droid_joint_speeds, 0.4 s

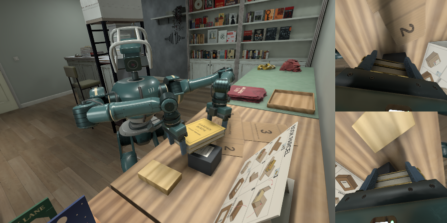R joints 103 5 -90 80 -74 88 -28, 439 73 123, -5 12 -99, -97 -22 2, 75. L joints 125 70 -113 116 -71 88 -33, 388 292 121, 3 -13 -99, 97 22 0, 75. Torso joints 263. Base. Camera 970 -123 546, -87 27 -42, 33 94 -8

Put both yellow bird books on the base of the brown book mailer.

[-0.09, -0.51, 0.02, -0.72, -0.01, 0.13, -0.83, 0.32, 0.09, 0.51, 0.01, 0.33, -0.19, 0.15, 0.53, 0.32, 0.000, 0.000, 0.000, 0.000]
